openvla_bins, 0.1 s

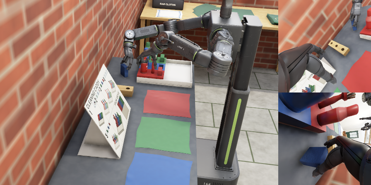R -91 -176 2144, -47 86 19, 51 44 -74, 81, tips 12 -8 104, 20 87 105, 6 86 105, -9 34 55, -18 33 50. L 44 -144 1741, -4 87 50, 92 22 -31, 81, tips 12 8 104, 20 -86 105, 5 -86 106, -9 -34 56, -18 -33 50. Base. Camera 996, 4 -87 -50

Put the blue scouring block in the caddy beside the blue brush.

128 128 128 128 128 128 254 128 128 128 128 128 128 128 128 128 128 128 128 128 128 128 128 128 128 128 128 128 255 128 128 128 128 128 128 128 128 128 128 128 128 128 128 128 128 128 128
